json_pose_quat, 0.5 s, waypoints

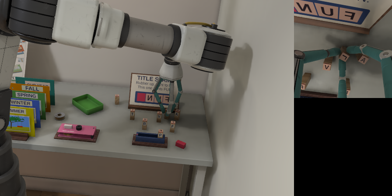R 596 -219 710, 0 0 -100, 17 -99 0, 14, tips 0 -12 199, 14 7 199, -12 5 199. Base. Camera -390 -746 1358, 75 47 -47, 56 -82 7
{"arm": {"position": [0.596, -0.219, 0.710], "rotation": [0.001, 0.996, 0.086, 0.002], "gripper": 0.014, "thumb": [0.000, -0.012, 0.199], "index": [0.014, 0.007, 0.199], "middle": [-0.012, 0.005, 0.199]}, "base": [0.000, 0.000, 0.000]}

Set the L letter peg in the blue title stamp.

{"arm": {"position": [0.558, -0.231, 0.754], "rotation": [0.000, 0.999, -0.053, 0.002], "gripper": 0.012, "thumb": [0.000, -0.013, 0.200], "index": [0.011, 0.006, 0.200], "middle": [-0.011, 0.006, 0.199]}}
